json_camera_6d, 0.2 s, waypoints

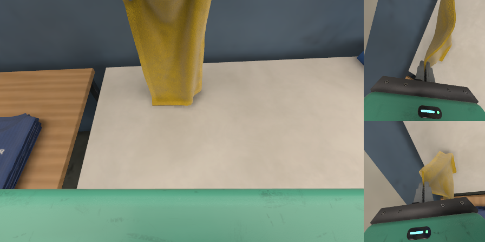R 57 -389 436, 2 16 99, -21 97 -15, 3. L -138 -339 464, 20 9 98, 30 94 -15, 3. Base. Head 0 57. Camera 665, 0 -54 -84
{"right": {"position": [0.057, -0.389, 0.436], "rotation": [0.977, 0.208, -0.056, -0.214, 0.966, -0.147], "gripper": 0.003}, "left": {"position": [-0.138, -0.339, 0.464], "rotation": [0.932, -0.322, -0.166, 0.299, 0.943, -0.146], "gripper": 0.003}, "base": [0.000, 0.000, 0.000], "head": [-0.002, 1.000]}

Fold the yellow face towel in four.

{"right": {"position": [0.074, -0.396, 0.435], "rotation": [0.990, 0.137, -0.033, -0.139, 0.984, -0.108], "gripper": 0.005}, "left": {"position": [-0.127, -0.364, 0.455], "rotation": [0.969, -0.219, -0.116, 0.209, 0.973, -0.093], "gripper": 0.001}, "base": [0.000, 0.000, 0.000], "head": [-0.002, 1.000]}
